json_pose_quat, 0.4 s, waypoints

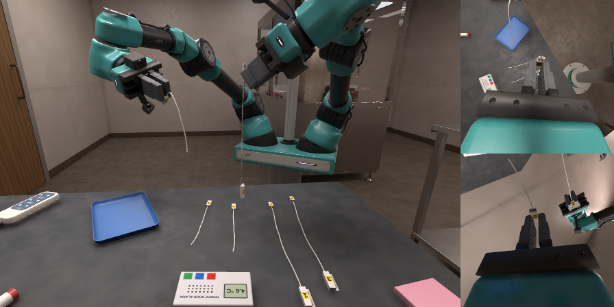R 834 -103 292, 16 93 -32, -91 27 32, 9. L 785 81 317, -5 -79 -61, -99 10 -6, 9. Camera 1257 252 323, -86 -40 -31, -42 91 0
{"right": {"position": [0.834, -0.103, 0.292], "rotation": [0.375, -0.407, 0.703, 0.446], "gripper": 0.009}, "left": {"position": [0.785, 0.081, 0.317], "rotation": [0.310, 0.591, -0.675, 0.314], "gripper": 0.009}}

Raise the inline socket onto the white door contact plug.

{"right": {"position": [0.825, -0.107, 0.332], "rotation": [0.395, -0.395, 0.662, 0.500], "gripper": 0.000}, "left": {"position": [0.779, 0.023, 0.317], "rotation": [0.431, 0.593, -0.585, 0.346], "gripper": 0.000}}
